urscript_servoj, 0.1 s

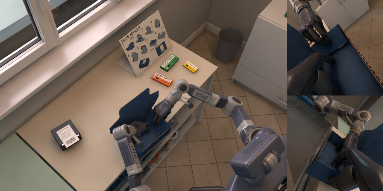R joints 33 72 -62 70 102 -79 -54, 550 -78 57, 2 22 -98, 10 97 22, 29, tips 14 24 124, 23 69 125, 7 69 125, -9 40 64, -21 39 58. L joints 17 69 -51 57 83 -87 -58, 582 51 16, 2 -2 -100, -4 100 -2, 96, tips 15 8 123, 24 -103 125, 6 -102 125, -10 -40 66, -22 -39 59. Torso joints 355. Base. Camera 85 558 1458, 38 -41 -83, -72 -69 1
servoj([0.5778, 1.2504, -1.0804, 1.2185, 1.7812, -1.3734, -0.9446]) # right
rq_move(178) # right
set_thumb([0.014, 0.024, 0.124]) # right
set_index([0.023, 0.069, 0.125]) # right
set_middle([0.007, 0.069, 0.125]) # right
set_ring([-0.009, 0.040, 0.064]) # right
set_little([-0.021, 0.039, 0.058]) # right
servoj([0.3017, 1.2103, -0.8913, 0.9901, 1.4408, -1.5107, -1.0122]) # left
rq_move(0) # left
set_thumb([0.015, 0.008, 0.123]) # left
set_index([0.024, -0.103, 0.125]) # left
set_middle([0.006, -0.102, 0.125]) # left
set_ring([-0.010, -0.040, 0.066]) # left
set_little([-0.022, -0.039, 0.059]) # left
set_torso([0.355])
set_base([0.000, 0.000, 0.0000])

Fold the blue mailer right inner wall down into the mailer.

servoj([0.5723, 1.2618, -1.0935, 1.2204, 1.7635, -1.3748, -0.9208]) # right
rq_move(255) # right
set_thumb([0.018, 0.054, 0.114]) # right
set_index([0.022, 0.056, 0.122]) # right
set_middle([0.006, 0.057, 0.120]) # right
set_ring([-0.010, 0.040, 0.062]) # right
set_little([-0.021, 0.039, 0.056]) # right
servoj([0.2933, 1.2049, -0.9118, 0.9712, 1.4217, -1.5160, -1.0112]) # left
rq_move(39) # left
set_thumb([0.018, 0.005, 0.124]) # left
set_index([0.024, -0.104, 0.125]) # left
set_middle([0.007, -0.095, 0.127]) # left
set_little([-0.021, -0.039, 0.059]) # left
set_torso([0.354])
set_base([0.000, 0.000, -0.0004])
